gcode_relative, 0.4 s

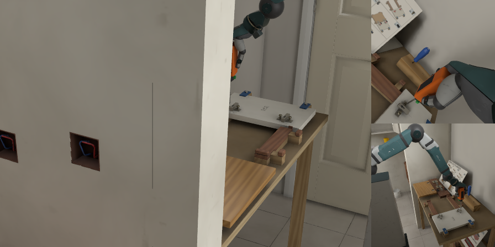R 47 -624 201, -8 -7 -99, 7 -100 7, 35, tips 15 18 124, 23 68 126, 6 69 125. Base. Camera 1769 134 825, -81 -43 -41, -48 88 2

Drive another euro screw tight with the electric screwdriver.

G91 G1 X-15.6 Y21.2 Z20.7 A0.1 B-5.6 C-8.8 S20.5
